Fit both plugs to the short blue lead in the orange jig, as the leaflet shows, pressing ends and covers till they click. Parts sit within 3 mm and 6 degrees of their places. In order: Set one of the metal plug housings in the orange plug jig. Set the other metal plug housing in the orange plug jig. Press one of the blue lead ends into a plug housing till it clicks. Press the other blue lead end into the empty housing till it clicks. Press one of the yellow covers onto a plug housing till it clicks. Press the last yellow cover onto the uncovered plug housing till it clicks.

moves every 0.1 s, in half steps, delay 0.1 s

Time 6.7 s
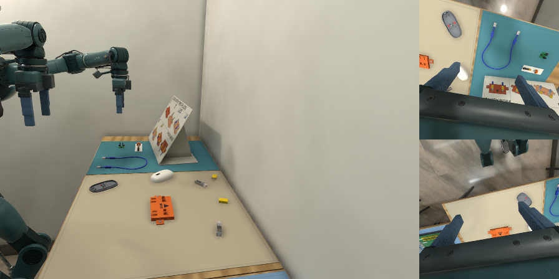C517 R386549432499600500478500598110e385507358 L411561530501600500478500597110e347518569

hold
B504500504
B516500516
B531500531
B544500544
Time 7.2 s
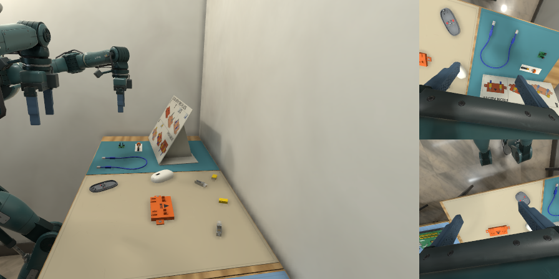C517 R390549435500600500475500597110e390507360 L412560534501600500475500597110e348518571

B553501553
B558501558
B558502558
B553501553
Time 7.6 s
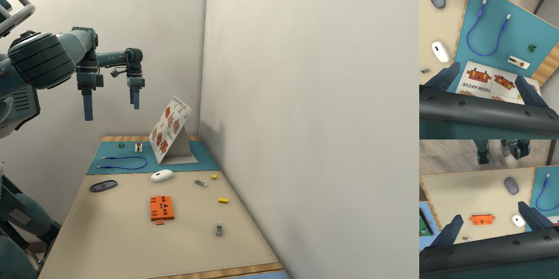C517 R414549456500600500460500592110e423507381 L421561558501600500459500591110e350518582

B543501544
B530500531
B515500516
hold
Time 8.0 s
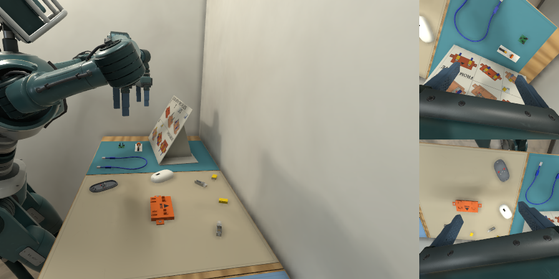C517 R429549475499600499449500586110e450507403 L424561577501600500449501586110e350518593

hold
hold
hold
hold
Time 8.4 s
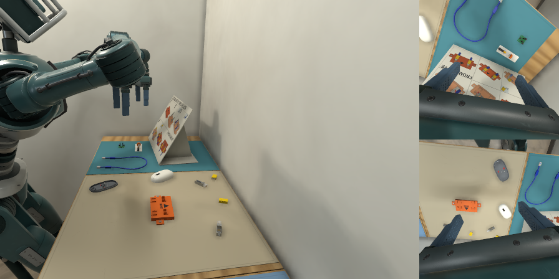C517 R429549474500600500449500586110e451507404 L423561576501600500449500586110e350518594

hold
R500500500500500500460
R507508503500504500460
R517518507500508500460
R534532513500516500460
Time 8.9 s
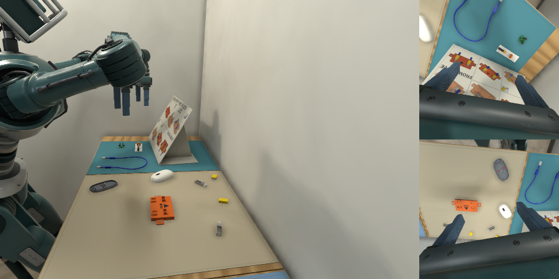C517 R430550475500600500450500587099e452507404 L423561576501600500449500586110e350518594

R548546519500526500460
R566560526500534500460
R577572531500538500460
R581578533502542499500e512530516
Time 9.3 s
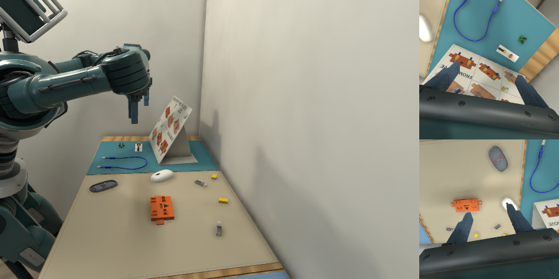C517 R440559479499600499466500594063e454512406 L423561576501600500449500586110e350518594

R582578532502542499500e511528522
R582578532502542499500e511530529
R583578534502544499500
R583578534502544499500
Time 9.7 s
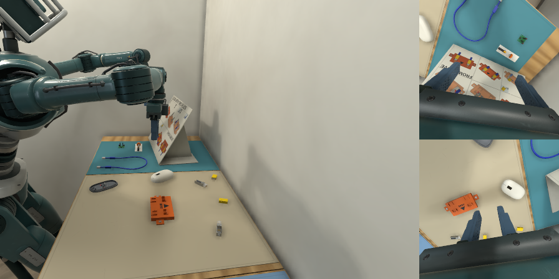C517 R457576485499600500497500600032e456519411 L423561576501600500449500586110e350518594

R583578534500542500500
R583580534500542500500
R583578534500542497500
R582578535500542497500
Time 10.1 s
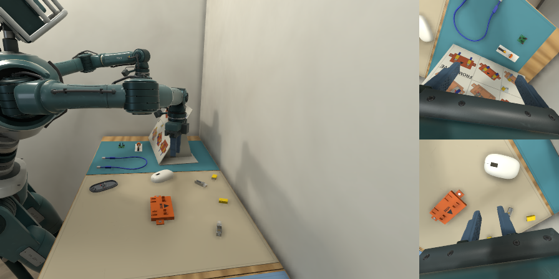C517 R476594492499600499529501596032e458527421 L423561576501600500449500586110e350518594

R579576534502542499500
R570566529502536499500
R559554524502530499500
R540536518502520499500
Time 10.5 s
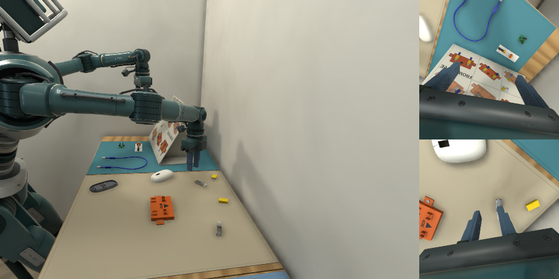C517 R492610498499600499556501583032e458537435 L423561576501600500449500586110e350518594

R524522512502512499500
R512510506
R504502505500502497500
hold
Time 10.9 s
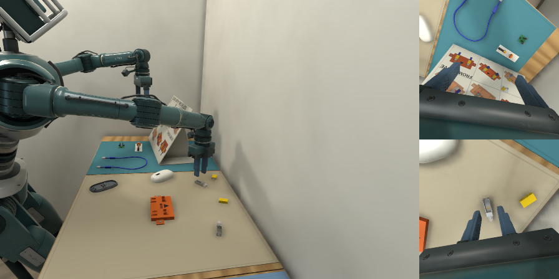C517 R498615501499600500564501577032e456542443 L423561576501600500449500586110e350518594

hold
R500512497
R500526493501502502500
R500534493
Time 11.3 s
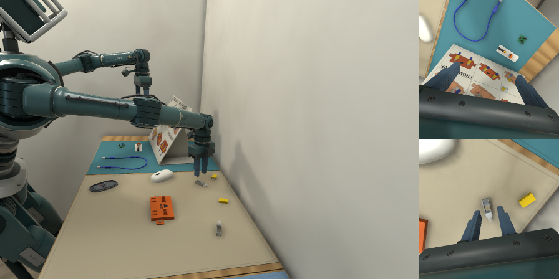C517 R498616501500600500564500577032e456542442 L423561576501600500449500586110e350518594

R499532496500502500500
R499528498
R499522498
R500512500
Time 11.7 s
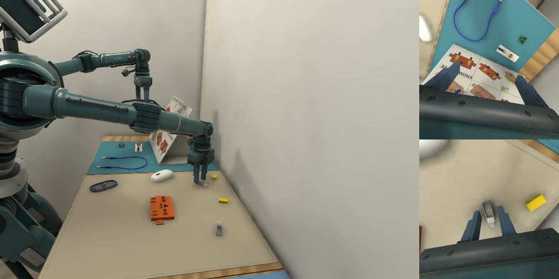C517 R498623499500600500565500576032e455546443 L423561576501600500449500586110e350518594

R500504500
hold
R500500500500500500467
hold
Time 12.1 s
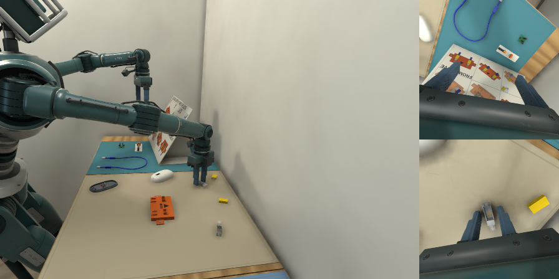C517 R498624499500600500565500576032e455547443 L423561576501600500449500586110e350518594

R500500500
hold
hold
hold
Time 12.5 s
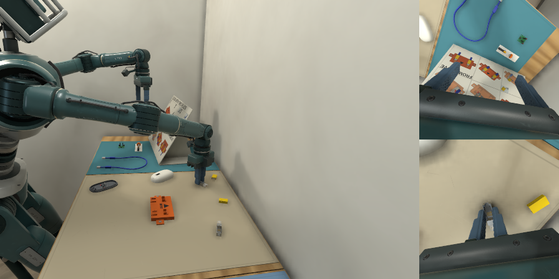C517 R498624499500600500565500576014e455547443 L423561576501600500449500586110e350518594

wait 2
R500488500
R499474498
R496452495500496500500
R489442485500490500500
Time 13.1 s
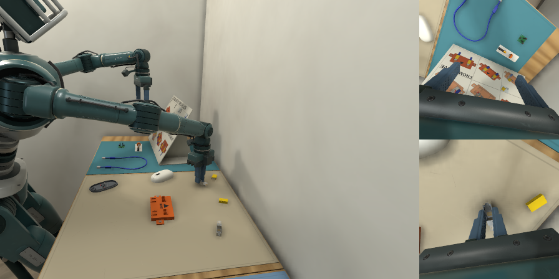C517 R498622499500600500565500576014e455545442 L423561576501600500449500586110e350518594

R470454462500476500500
R450476440500462500500e513466409
R438490424500452500500
R432496419501448502500
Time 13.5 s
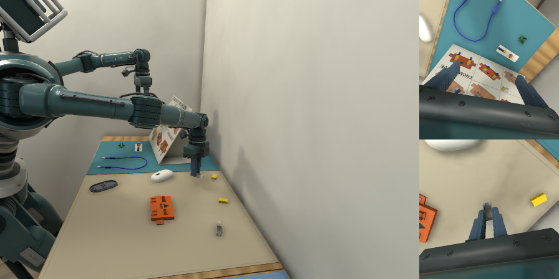C517 R492613492501600500551500586014e458537428 L423561576501600500449501586110e350518594

R429500415500446503500
R430500417498444501500
R430498417498446501500
R433500420498448501500
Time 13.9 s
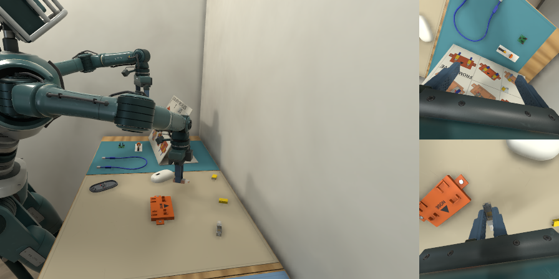C517 R477612475501600500514499599014e456534406 L423561576501600500449501586110e350518594

R442504433498456501500
R455508448500464500500
R475518469500478500500
R489524485
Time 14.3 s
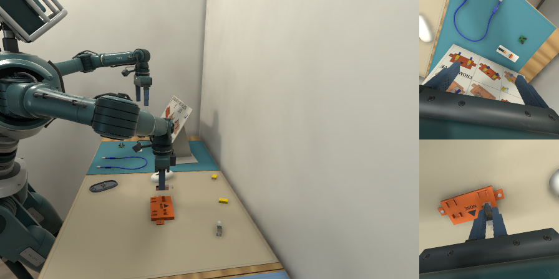C517 R465612460500600500481500598014e451534391 L423561576501600500449501586110e350518594

R498516497e502496503
Re502492503
hold
hold
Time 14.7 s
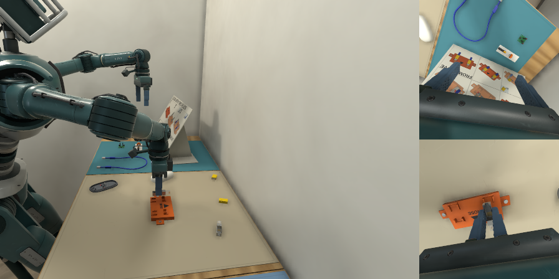C517 R463616459500600500478500597014e451534390 L423561576501600500449500586110e350518594

R498510504
R496522505498500501500
R497522502
R498516501
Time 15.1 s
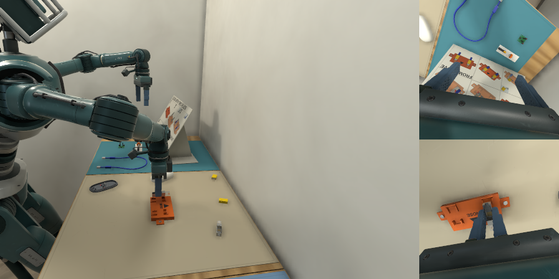C517 R463618459500600500478500597014e451535391 L423561576501600500449500586110e350518594

R500514500
R500514500
hold
R500502500
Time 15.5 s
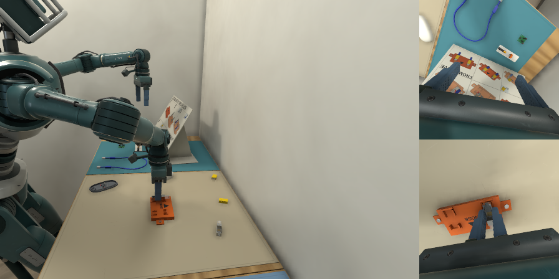C517 R463621459500600500478500597014e452536392 L423561576501600500449500586110e350518594

hold
hold
R500500500500500500514
hold
hold
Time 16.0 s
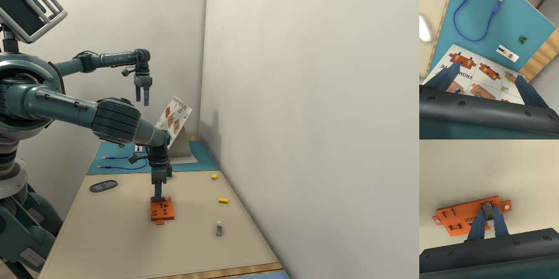C517 R463622459500600500478500597021e452536392 L423561576501600500449500586110e350518594

hold
hold
hold
R500488500
R500474500500502500505
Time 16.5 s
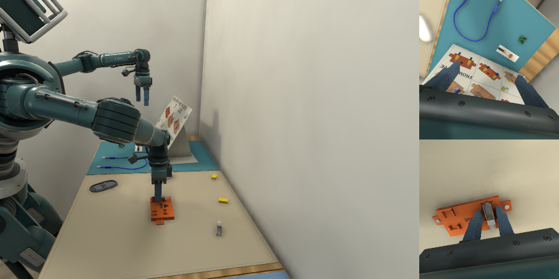C517 R462621459500600499478500597028e452536392 L423561576501600500449500586110e350518594

R506456495500508500500
R516444488500516500500
R535452477500536500500
R554470466500554500500
